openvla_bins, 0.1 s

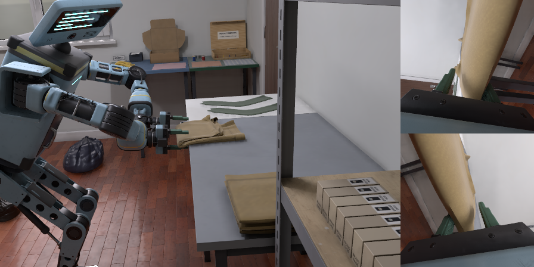R -60 25 1606, 99 1 10, 4 -94 -33, 52. L -66 -37 1803, 100 4 8, -6 94 33, 55. Base. Camera 570, -5 -94 -34

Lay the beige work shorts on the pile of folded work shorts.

128 128 128 128 128 128 109 128 131 130 128 128 128 122 128 128 128
